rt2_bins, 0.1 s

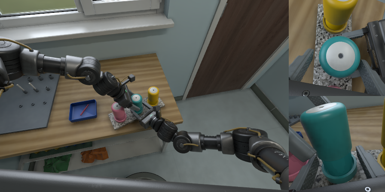R 507 63 50, 68 70 -22, 71 -70 0, 68. L 509 79 100, 19 -48 -86, -92 -38 0, 82. Base. Camera 124 4 690, 58 4 -81, 6 -100 0

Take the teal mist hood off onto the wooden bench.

0 129 130 127 128 128 128 97 129 125 127 128 128 128 64 128 128 128
